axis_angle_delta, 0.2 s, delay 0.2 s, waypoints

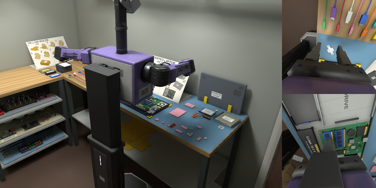R 335 64 37, -1 1 -100, 100 -9 -1, 0. L 290 381 82, -1 0 -100, 99 -10 -1, 52. Base. Camera -841 -836 840, 70 55 -45, 62 -78 1

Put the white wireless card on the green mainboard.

right position: -0.1 -0.1 1.2; rotation: -0.66 -0.74 -0.06 0.5
left position: 0.0 -0.1 0.1
base: 0.0 0.0 0.1
